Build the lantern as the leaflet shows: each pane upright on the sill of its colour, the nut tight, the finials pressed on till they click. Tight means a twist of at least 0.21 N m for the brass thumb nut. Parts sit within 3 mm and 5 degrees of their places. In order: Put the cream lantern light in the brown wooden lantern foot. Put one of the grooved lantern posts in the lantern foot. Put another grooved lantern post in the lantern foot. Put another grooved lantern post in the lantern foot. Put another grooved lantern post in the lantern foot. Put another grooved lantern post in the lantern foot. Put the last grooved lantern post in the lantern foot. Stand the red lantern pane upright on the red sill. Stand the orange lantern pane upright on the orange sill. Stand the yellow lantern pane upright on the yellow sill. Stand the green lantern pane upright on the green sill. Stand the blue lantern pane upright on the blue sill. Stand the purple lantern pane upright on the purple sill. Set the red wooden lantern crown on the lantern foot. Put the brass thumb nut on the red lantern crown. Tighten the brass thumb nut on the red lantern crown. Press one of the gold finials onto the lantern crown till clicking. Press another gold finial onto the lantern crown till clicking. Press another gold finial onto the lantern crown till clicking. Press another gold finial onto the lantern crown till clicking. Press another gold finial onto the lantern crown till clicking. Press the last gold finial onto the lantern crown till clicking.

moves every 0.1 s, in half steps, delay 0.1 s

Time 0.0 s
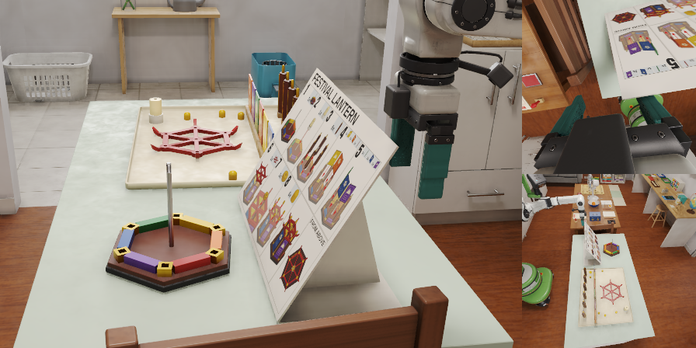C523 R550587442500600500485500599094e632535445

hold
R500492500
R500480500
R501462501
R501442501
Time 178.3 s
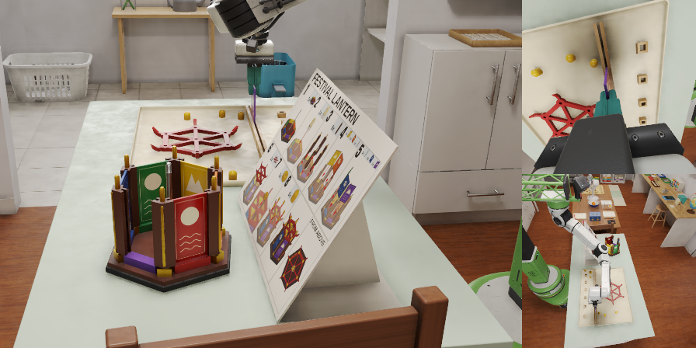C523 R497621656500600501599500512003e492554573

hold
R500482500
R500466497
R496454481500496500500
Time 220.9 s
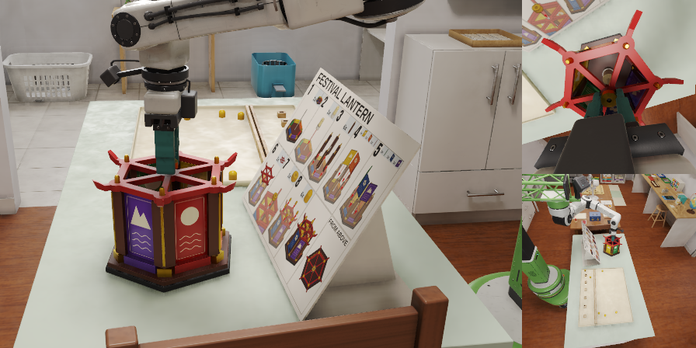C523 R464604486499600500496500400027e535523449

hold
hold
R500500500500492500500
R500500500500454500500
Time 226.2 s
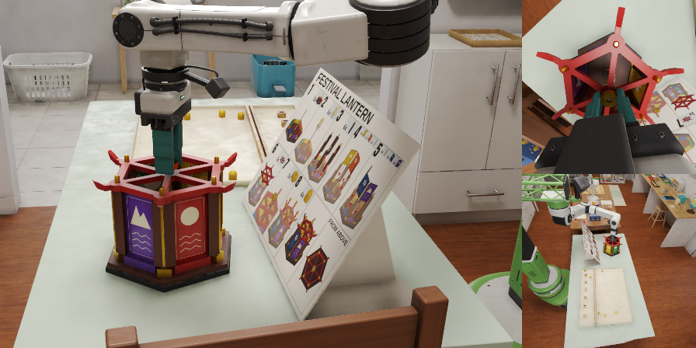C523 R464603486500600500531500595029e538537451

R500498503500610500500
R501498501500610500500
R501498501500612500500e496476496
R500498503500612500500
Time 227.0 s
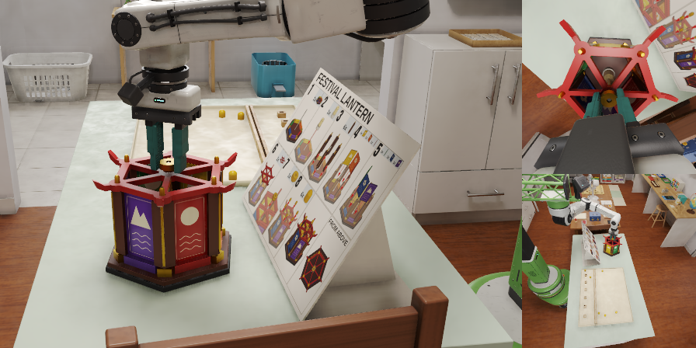C523 R464604486500600499588500453029e536527449

R501498501501610499500e496482498
R501498501500610500500
R501498501500610500500
R501498501500604500500
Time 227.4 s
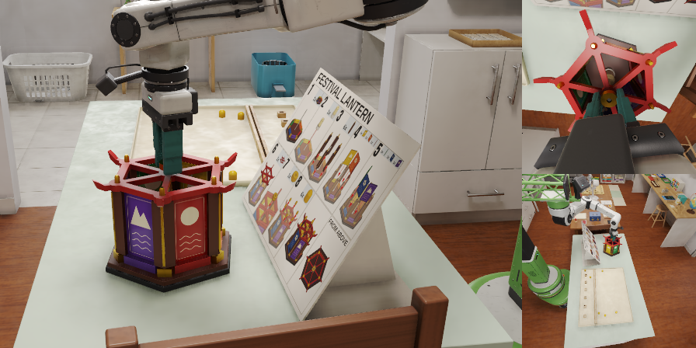C523 R464604486500600500536500407029e535524449

R501498501500566500500
R501498501500524500500
hold
hold
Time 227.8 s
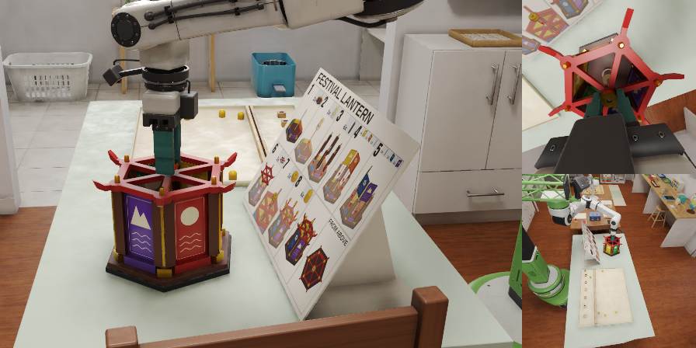C523 R464604486500600500487500401029e535523449

R501498501500500500510
R501498501500500500508
hold
hold
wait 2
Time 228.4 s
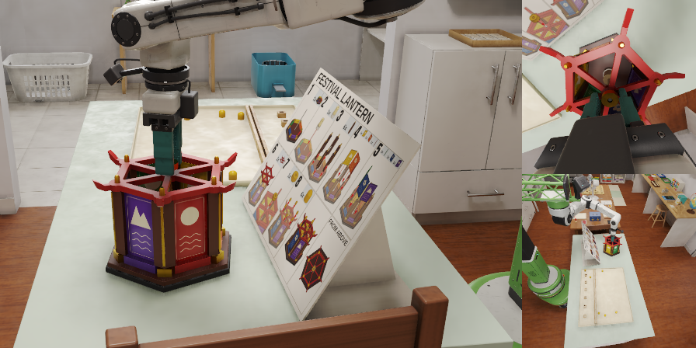C523 R464603486500600500486500401037e535523449

R501500499500474500500
R501500499500432500500
R500500500500402500500
R500500500500392500500
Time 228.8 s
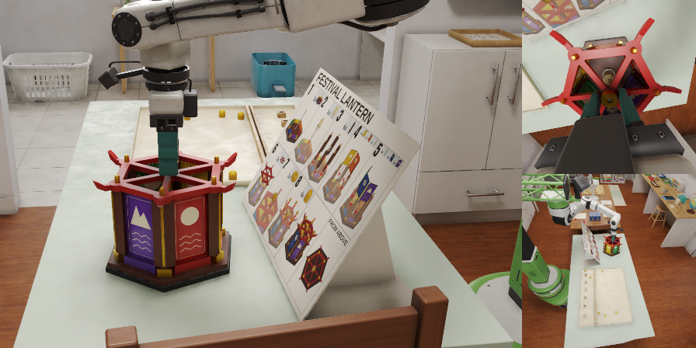C523 R464604486500600500519500402037e535525449

R500500500500392500500e504516502
R500500500500392500500
R499498501500392500500
R501498501500392500500e501518504
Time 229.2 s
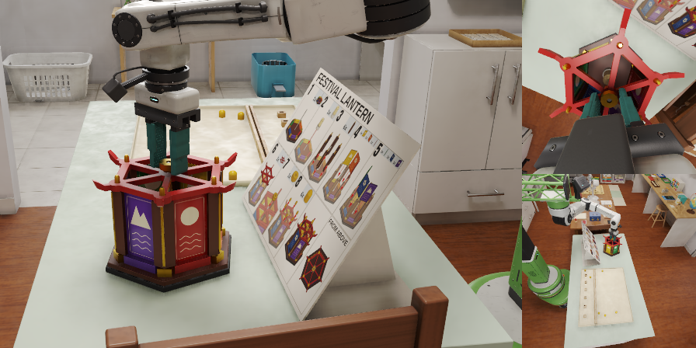C523 R464604486500600500589500454037e537530450

R500500500500392500500
R500500500500392500500
R501500501500392500500e504520504
R500498500500390500500
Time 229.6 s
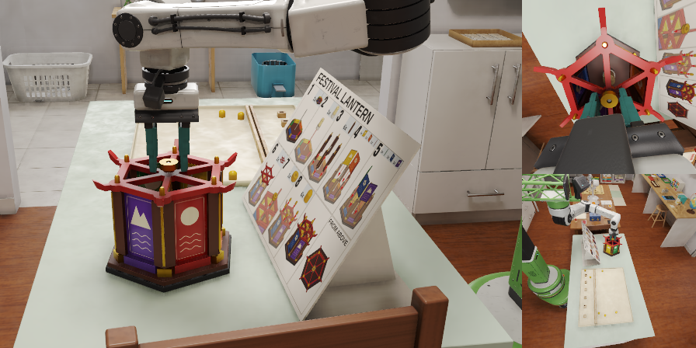C523 R464604486500600500598500522037e538534450

R500500500500390500500
R500500500500392500500e503522506
R501500501500392500500
R501498499500392500500
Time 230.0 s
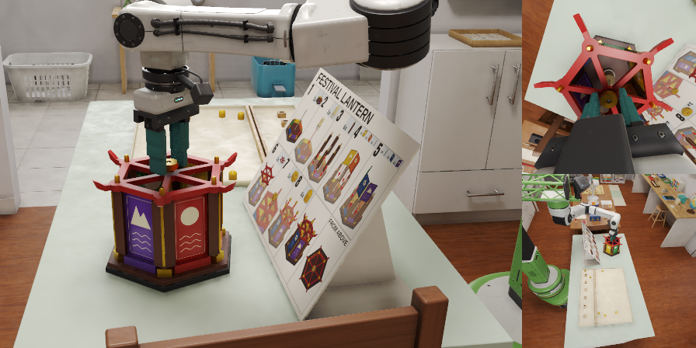C523 R464604486500600500551500586037e539538451

R500500500500392500500e501526510
R500500500500392500500
R501500501500392500500
R500498500500392500500e504530513
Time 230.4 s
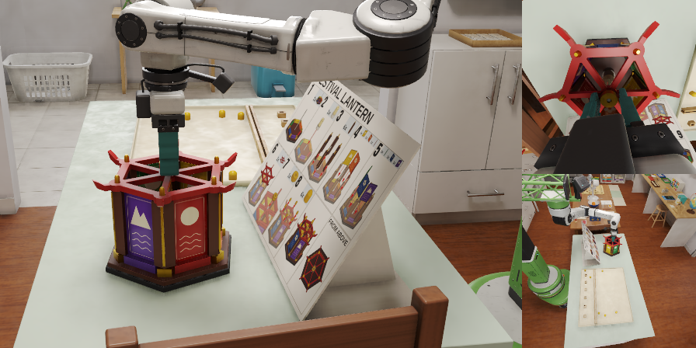C523 R464604486500600500464500593037e540546454

R500498500500390500500
R500500500500390500500e502530514
R500500500500392500500
R500500500500392500500
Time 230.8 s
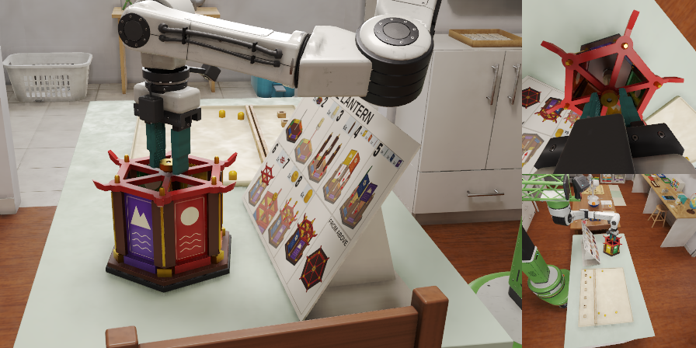C523 R464603486500600500412500547037e541551456

R501500501500392500500e501514507
R501500501500392500500e499504501
R500498500500416500500
R499500501500458500500
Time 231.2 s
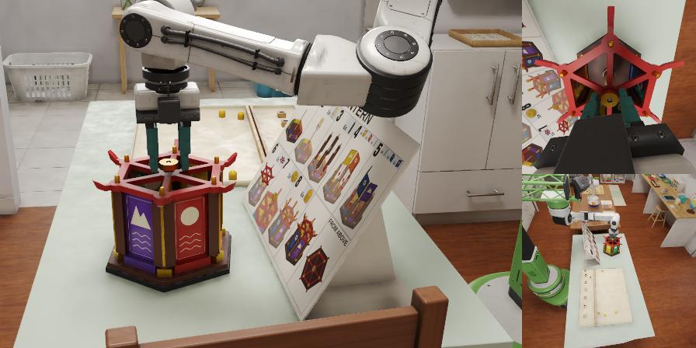C523 R464604486500600500404500472037e541555458

hold
hold
R501498499500500500463
hold
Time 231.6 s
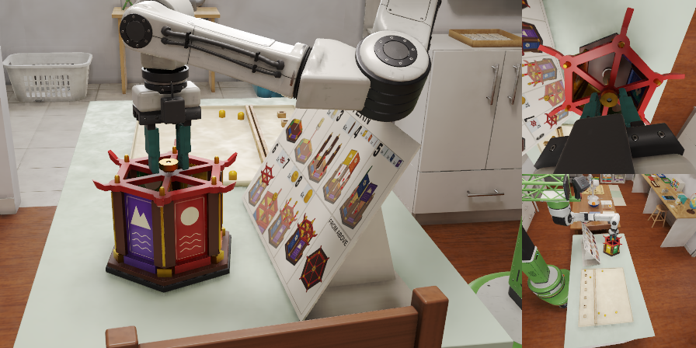C523 R464604486500600500408500462037e541557459

hold
hold
hold
R501500501
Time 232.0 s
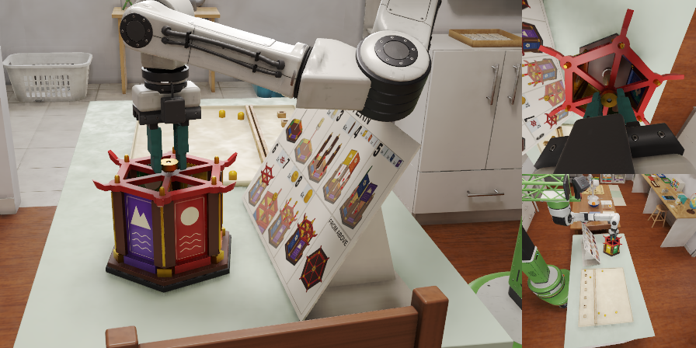C523 R464603486500600500408500461029e541557459

R501500501500526500500
R501500501500568500500e498474486
R501500501500598500500
R501500501500608500500
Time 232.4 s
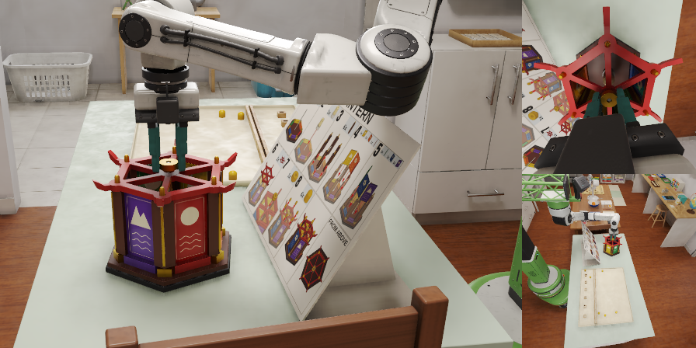C523 R464603486500600500400500493029e541555458

R501500501500608500500e495462483
R501500501500608500500
R501500501500610500500
R501500501500610500500e495468488
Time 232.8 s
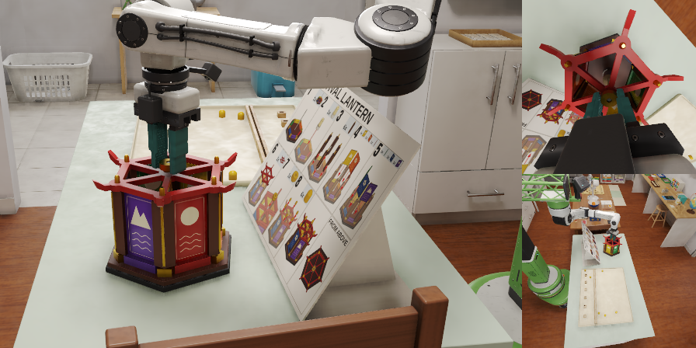C523 R464604486500600500426500567029e540547454

R501500501500608500500
R501500501500608500500
R501500501500610500500e492470491
R501500501500610500500
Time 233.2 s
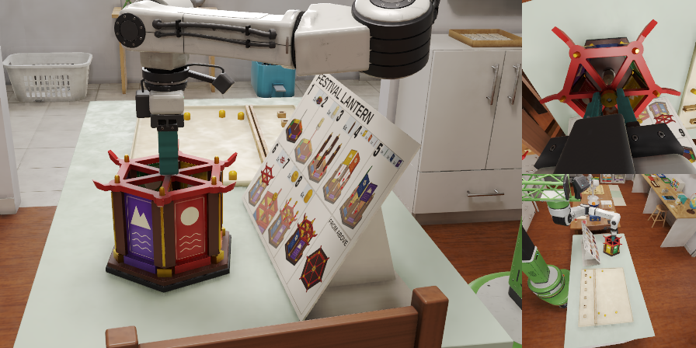C523 R464604486500600500497500600029e540541452

R501500501500608500500
R501500501500608500500e490472495
R501500501500610500500
R501500501500610500500
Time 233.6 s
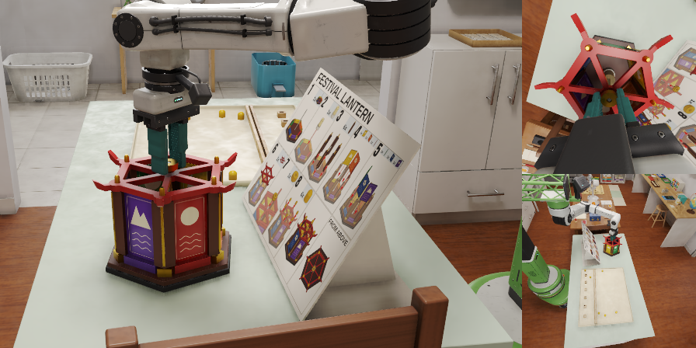C523 R464604486500600500570500572029e538535450

R501500501500608500500
R501500501500608500500e492476497
R501500501500610500500
R501500501500610500500
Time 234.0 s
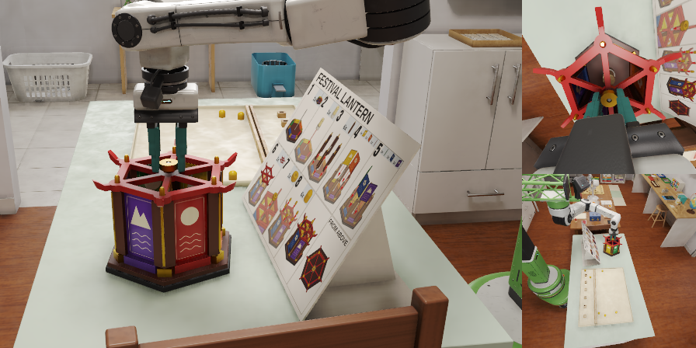C523 R464604486500600500599500489029e537529449

R501500501500608500500e493480498
R501500501500608500500
R501500501500610500500
R501500501500610500500e496484498
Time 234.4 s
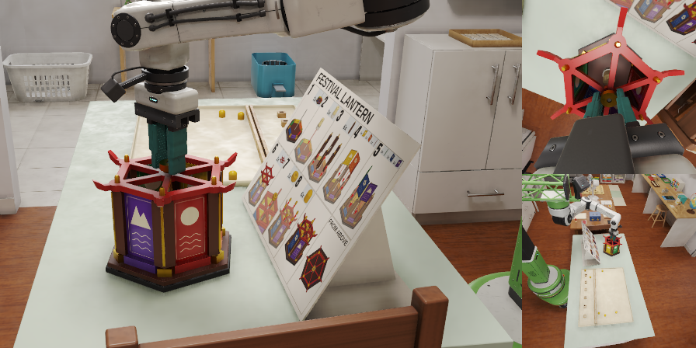C523 R464604486500600500561500421029e536526449

R501500501500608500500
R501500501500608500500
R501500501500586500500
R501500501500542500500
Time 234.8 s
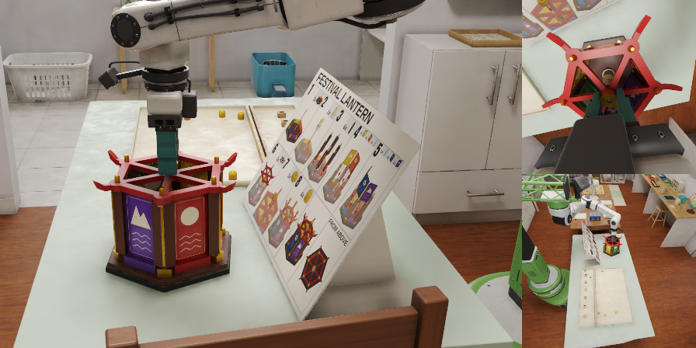C523 R464604486500600500497500400029e535524449

R501500501500512500500e503506500
hold
hold
R501500501500498500510
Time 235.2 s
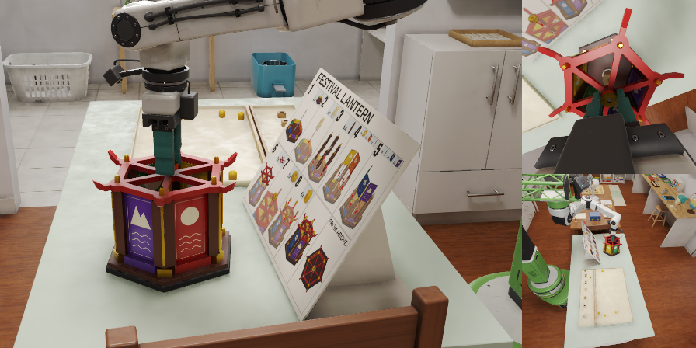C523 R464604486500600500486500401029e535524449

R501500501500498500508
hold
hold
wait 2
R500498500500476500500
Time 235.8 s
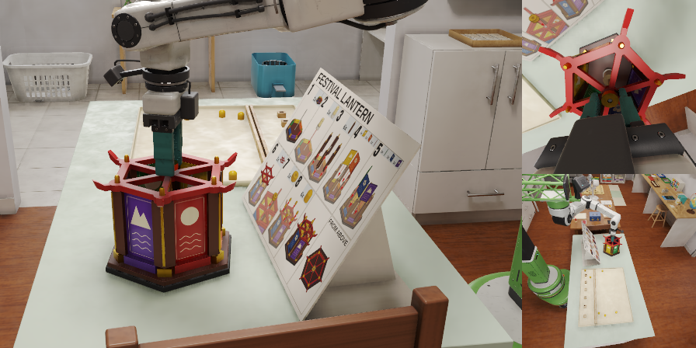C523 R464604486500600500486500401037e535524449

R500498500500434500500
R500500500500402500500
R500500500500392500500e504516502
R500500500500392500500
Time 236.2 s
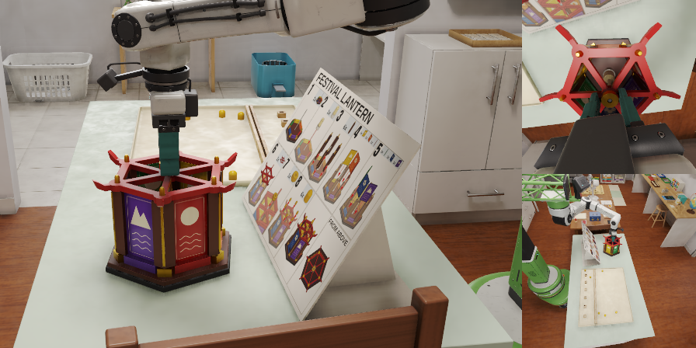C523 R464604486500600500528500404037e536527449

R500498500500392500500
R500498500500390500500e504514502
R500500500500390500500
R500500500500392500500
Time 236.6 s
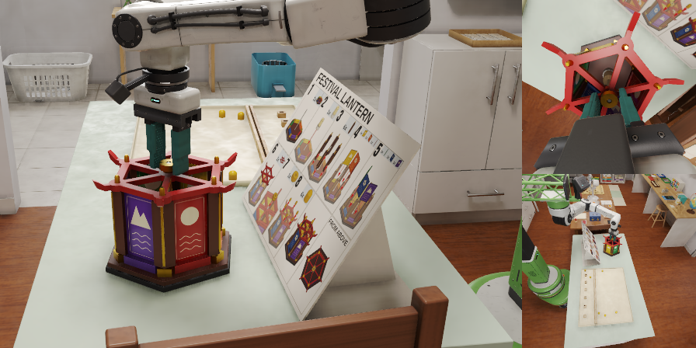C523 R464604486500600500593500463037e537531450

R501500501500392500500
R500500500499392499500e501518504
R500498500499392499500
R500498500500392500500
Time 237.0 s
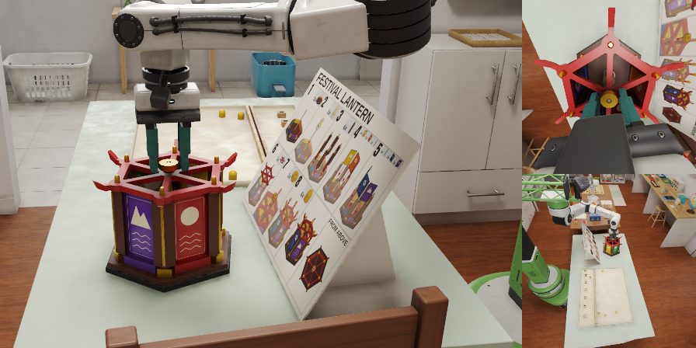C523 R464604486500600500595500532037e538535450

R500500500500392500500e508526506
R501500501500392500500
R500500500500390500500
R500500500500390500500e505526509
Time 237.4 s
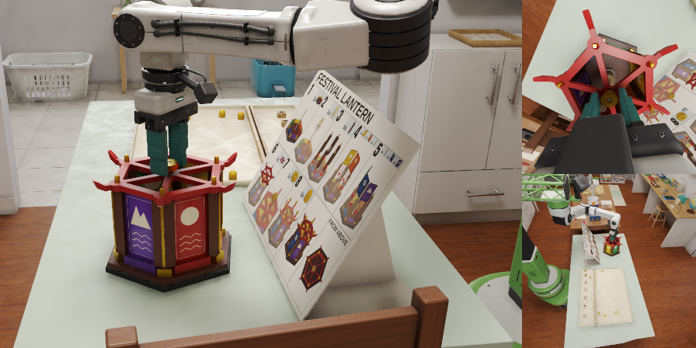C523 R464604486500600500543500590037e539541452

R500500500500392500500
R501498501500392500500
R501500501500392500500e502528511
R500500500500392500500
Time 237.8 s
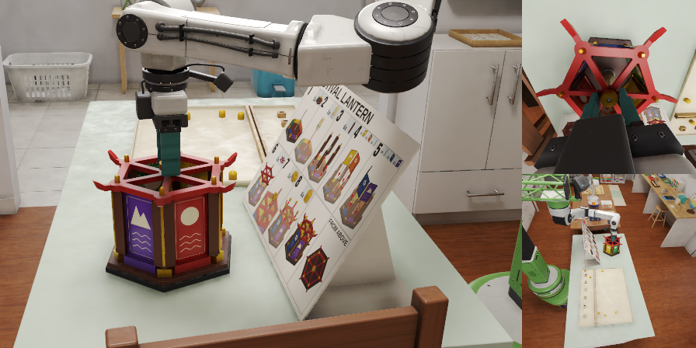C523 R464604486500600500455499589037e541549455

R500500500500392500500
R500500500500392500500
R500500500500392500500e501528516
R500500500500392500500e498506504
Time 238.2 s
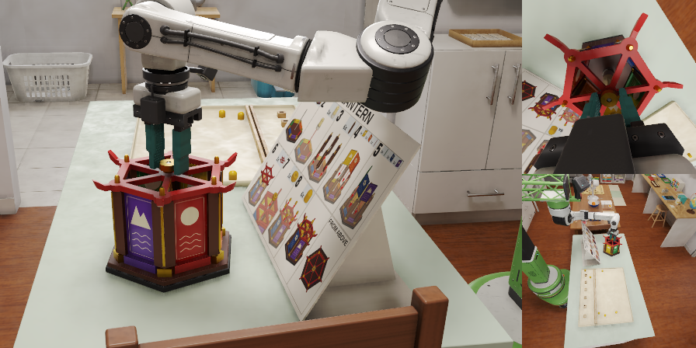C523 R464604486500600500408500539037e542555458

R500498500500392500500e500504503
R500498500500414500500e499502501
R500500503500458500500
hold
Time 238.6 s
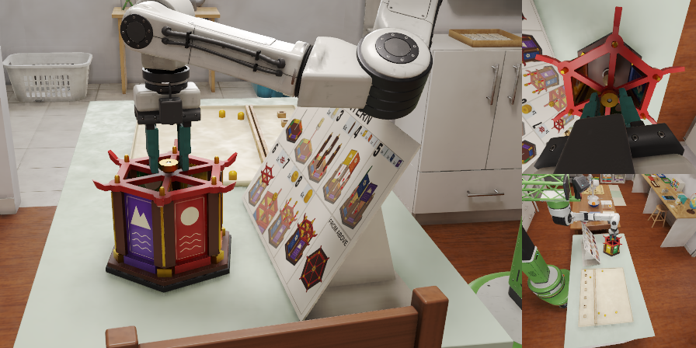C523 R464604486500600500406500467037e542556459

R500500500500500500500
R500498500500500500463
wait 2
R500500500
hold
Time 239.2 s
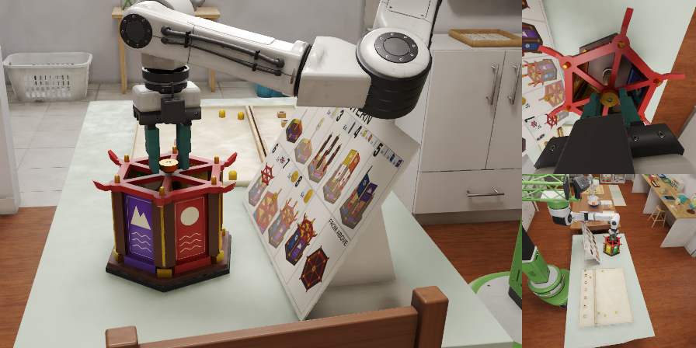C523 R464604486500600500407500462032e541556459

hold
hold
hold
R501500501500524500500
R501500501500566500500
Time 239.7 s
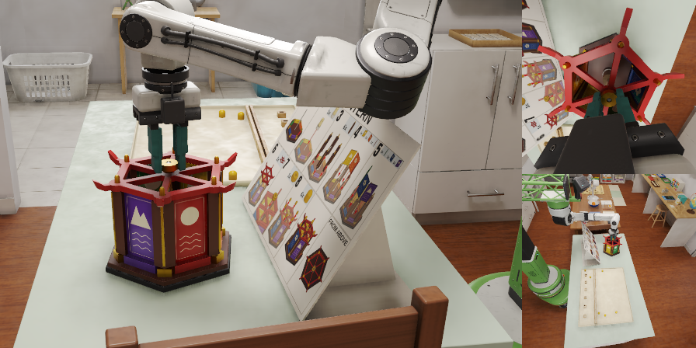C523 R464604486500600500407500464027e541556458

R500500500500598500500e499466482
R500500500500608500500
R500500500500608500500e495462483
R500500500500608500500
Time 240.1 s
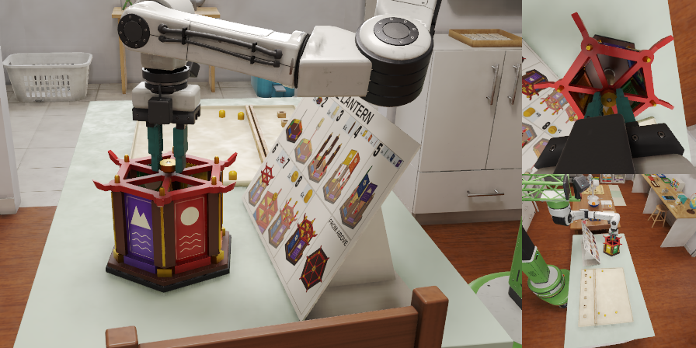C523 R464604486500600500405500533027e541548455

R500500500500608500500
R500500500500608500500e493470490
R500500500500610500500
R500500500500610500500e493468490
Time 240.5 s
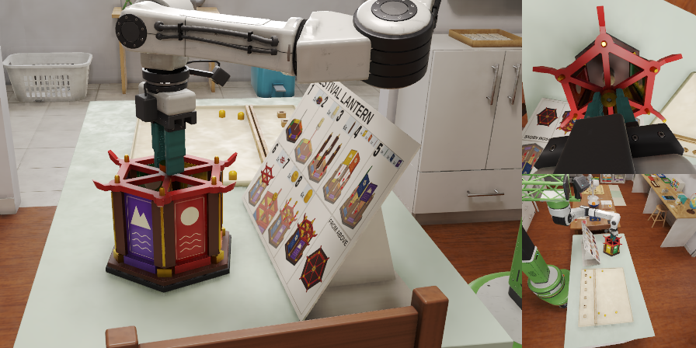C523 R464604486500600500449500586027e540544453

R500500500500608500500
R499500501500608500500
R499500501500608500500e492472494
R499500501500608500500
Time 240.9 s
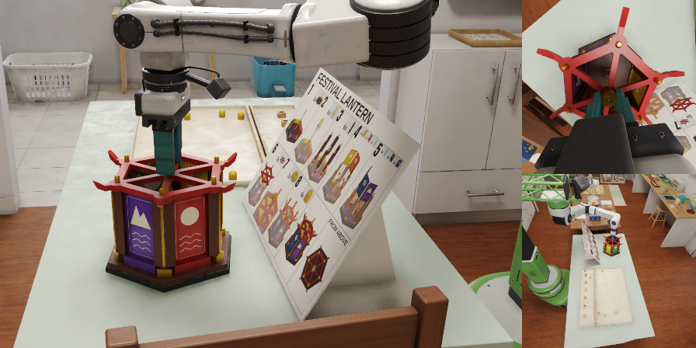C523 R464604486500600500527500596027e539538451

R500500503500608500500
R500500503500610500500e493478495
R500500503500610500500
R500500503500608500500
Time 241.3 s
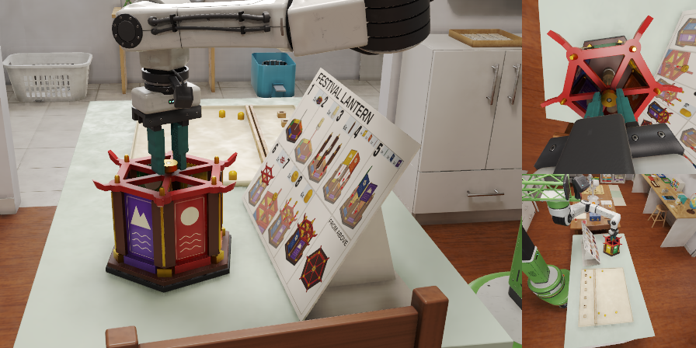C523 R464604486500600500588500548027e537532450

R500500503500608500500e494478497
R500500503500610500500
R500500503500610500500
R500500503500608500500e497482497
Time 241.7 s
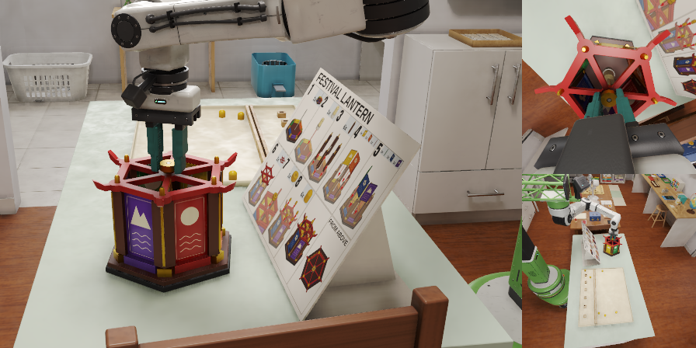C523 R464604486500600500595500469027e536528449

R503500503500608500500
R503500503500608500500
R503500503500608500500e494484500
R503500503500610500500
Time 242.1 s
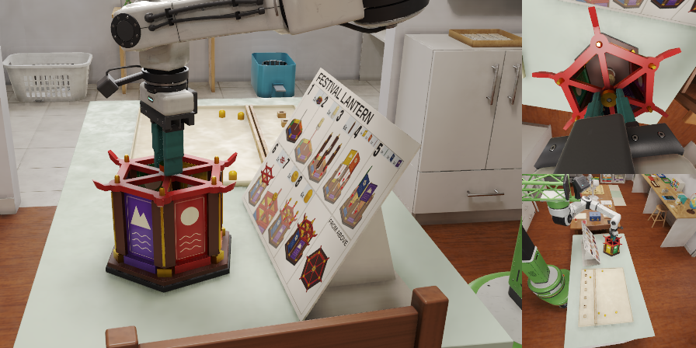C523 R464604486500600500544500410027e535525449

R501500501500586500500e500500500
R501500501500542500500
hold
hold
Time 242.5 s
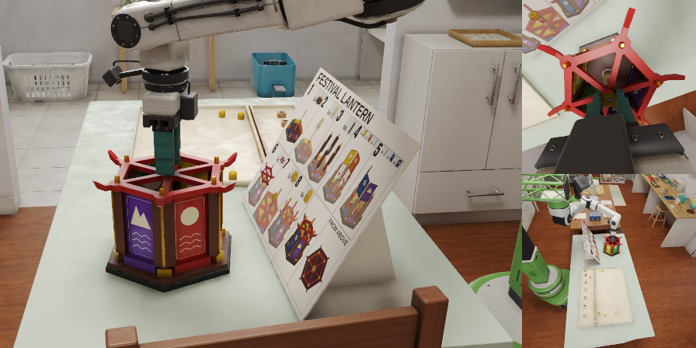C523 R464604486500600500487500401027e535524449

R501500501500500500510
hold
hold
hold
hold
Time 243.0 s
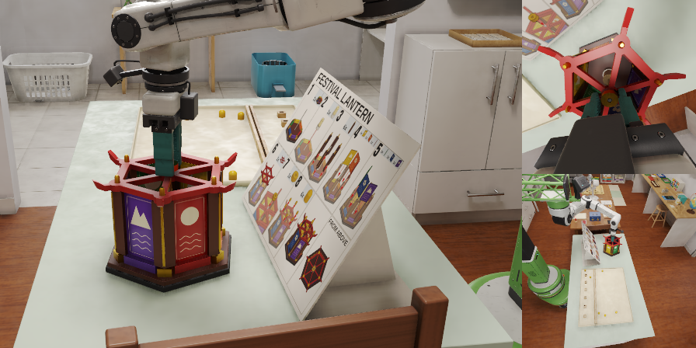C523 R464604486500600500486500401037e535524449

hold
R500500500500492500500
R500500500500454500500
R500498500500414500500
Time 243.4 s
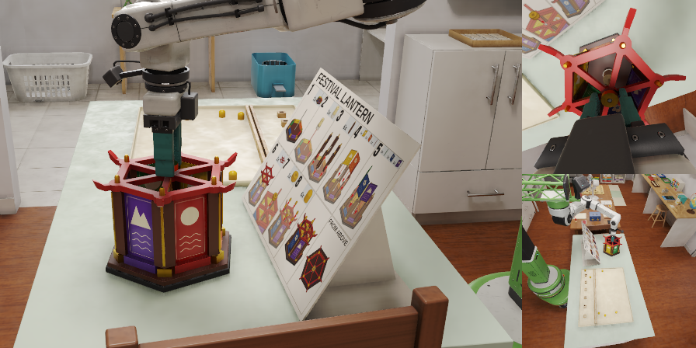C523 R464604486500600500493500400037e535524449

R503498500500396500500
R501498499500392500500e504514502
R500500500500392500500
R499500501500392500500
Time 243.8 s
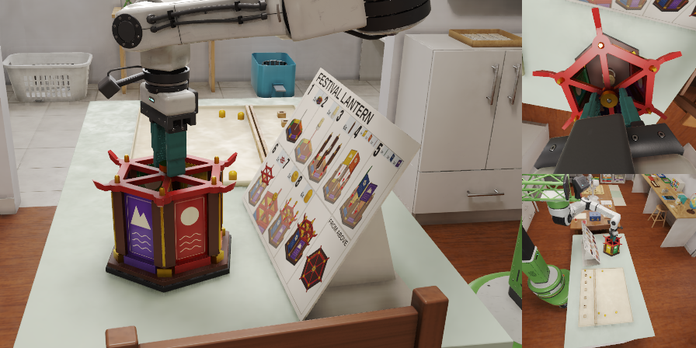C523 R464604486500600500564500423037e536528449

R501500501500390500500e503518503
R501500501500390500500
R500498500500392500500
R500500500500392500500e504520504
